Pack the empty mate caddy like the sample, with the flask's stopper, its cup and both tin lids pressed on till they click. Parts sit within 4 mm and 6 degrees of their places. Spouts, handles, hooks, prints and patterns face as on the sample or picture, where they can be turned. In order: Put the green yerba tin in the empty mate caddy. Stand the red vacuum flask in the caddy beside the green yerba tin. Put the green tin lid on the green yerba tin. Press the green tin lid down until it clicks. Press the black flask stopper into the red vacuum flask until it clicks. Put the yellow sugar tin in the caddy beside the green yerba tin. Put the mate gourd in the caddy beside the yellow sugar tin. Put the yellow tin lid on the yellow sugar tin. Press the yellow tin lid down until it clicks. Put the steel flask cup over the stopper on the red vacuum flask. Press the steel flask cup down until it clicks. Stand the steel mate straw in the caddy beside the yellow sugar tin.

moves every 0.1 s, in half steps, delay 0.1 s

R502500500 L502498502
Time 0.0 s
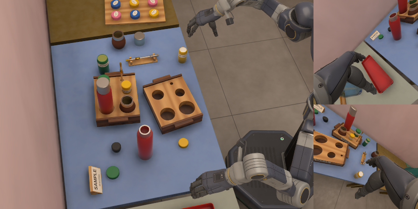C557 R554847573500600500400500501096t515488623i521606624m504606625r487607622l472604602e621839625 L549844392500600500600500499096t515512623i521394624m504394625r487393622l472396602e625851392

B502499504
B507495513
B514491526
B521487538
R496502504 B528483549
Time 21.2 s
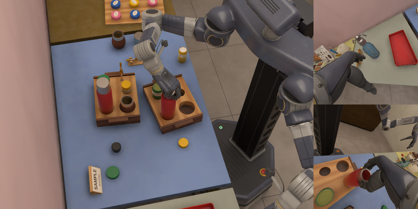C557 R516856500499600501584502445036t515520624i524571625m507572625r490542556l478542551e498835581 L587844358500600500580500560096t515512623i521394624m504394625r487393622l472396602e647851403

R502498502
hold
Rt502525493i498486497m499487496r500501500
Rt500509499i499495499m500495499
R502496502t500499500i500501500m500501500r500499500
R502494502t500498500i500502500m500502500r500499500
R502492502t500498500i500503500m500503500
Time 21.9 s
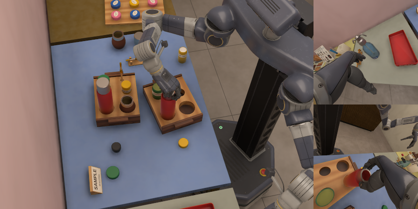C557 R516856500499600501584502445040t515518625i524572626m507573626r490542556l478542551e498835581 L587844358500600500580500560096t515512623i521394624m504394625r487393622l472396602e647851403

R500482502t500497500i500504500m500504500
R500472502t500490500i500511500m500511500r500500503l500499504
R498472498500504500500t500485500i500516500m500515500r500499504l500499503
R493478490500512500500t500489500r500499507l501498506
R480496471500524500500l500499503e496488494
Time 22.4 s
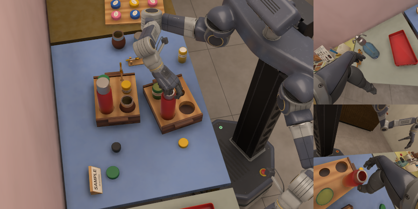C557 R515851500499600501582502443067t515505625i524587626m507587626r490541560l478541554e497832580 L587844358500600500580500560096t515512623i521394624m504394625r487393622l472396602e647851403

R464514452498536500500r500500504l500500503e495492486
R449530438498542500500r500500502l500500502e495504480
R443540430498544500500t500501500r500500502e492508471
R440546426500544500500e492512469
R439546428498542500500l501500501e491510463
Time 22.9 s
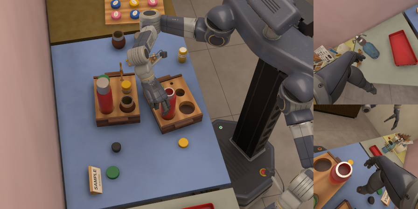C557 R503857484500600501558501418073t515503625i524590626m507590626r490540565l478539558e496831575 L587844358500600500580500560096t515512623i521394624m504394625r487393622l472396602e647851403

R437546428498540500500e491508461
R437548430498538500500e493512456
R437550430498536502500e494514452
R437550432498536502500e494510446
R437552432498534502500e496510442
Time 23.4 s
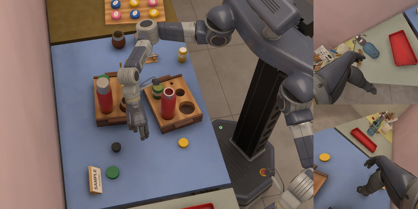C557 R486871464500600501525501403072t515503625i524590626m507590626r490540566l479540559e493834564 L587844358500600500580500560096t515512623i521394624m504394625r487393622l472396602e647851403

R437552432498532502500e499514436
R439554432498530500500e503514432
R439556434498528500500e505508425
R439556434500528502500
R441556436500528502500
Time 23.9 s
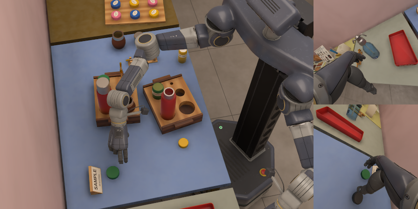C557 R468885445501600500497500400072t515503625i524590626m507590626r490540566l479540559e493836546 L587844358500600500580500560096t515512623i521394624m504394625r487393622l472396602e647851403

R452554447498524502500
R463548461498520502500
R478536478498514502500
R491526493498508502500
R498514502
